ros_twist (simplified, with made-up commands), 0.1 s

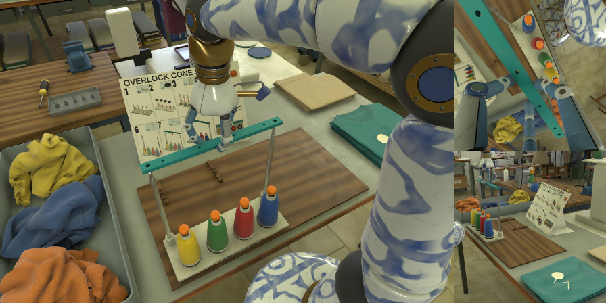R 426 76 337, -2 0 -100, -51 86 1, 42, tips 0 -36 147, 14 8 149, -32 16 147. Base. Camera 28 261 732, 63 -33 -70, -47 -88 -1

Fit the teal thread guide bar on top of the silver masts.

twist: {linear: {x: 0.001, y: 0.001, z: -0.021}, angular: {x: 0.00, y: 0.00, z: 0.00}}
gripper: {position: 0.027}
thumb: {thumb_x: 0.000, thumb_y: 0.000, thumb_z: 0.000}
index: {index_x: 0.000, index_y: 0.000, index_z: 0.000}
middle: {middle_x: 0.000, middle_y: 0.000, middle_z: 0.000}
cmd_vel: {linear: {x: 0.000, y: 0.000}, angular: {z: 0.00}}
